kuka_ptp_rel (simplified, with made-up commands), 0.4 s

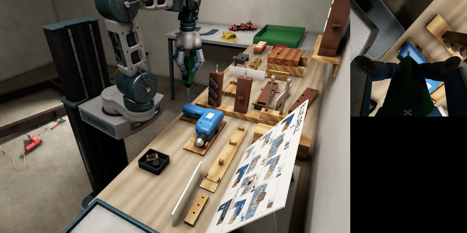R joints 11 -91 -15 117 -3 77 77, 260 226 243, -1 1 -100, 99 10 -1, 34, tips 0 -27 156, 26 0 156, 0 26 157, -27 0 156. Torso joints 575. Base. Camera 802 -539 624, -53 65 -55, 79 61 -3

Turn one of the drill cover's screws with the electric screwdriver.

PTP_REL {A1 -0.27, A2 0.29, A3 -0.51, A4 -1.51, A5 -0.27, A6 2.00, A7 0.26}
GRIP(19.2)
